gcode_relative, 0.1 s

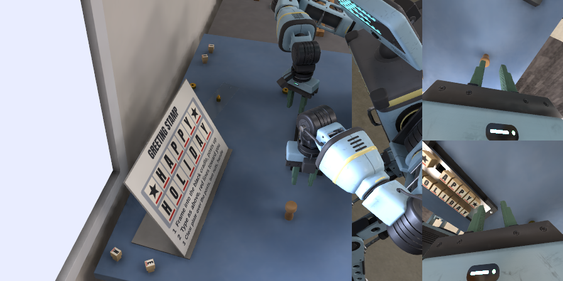R 355 -69 83, -1 1 -100, 75 -66 -1, 35. L 397 296 131, 0 -1 -100, -99 12 0, 32. Base. Camera 670 1083 1033, -2 -72 -69, -100 1 2

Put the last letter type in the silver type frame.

T1 G91 G1 X17.3 Y-21.5 Z-0.9 A0.1 B0.2 C-7.4 S34.9
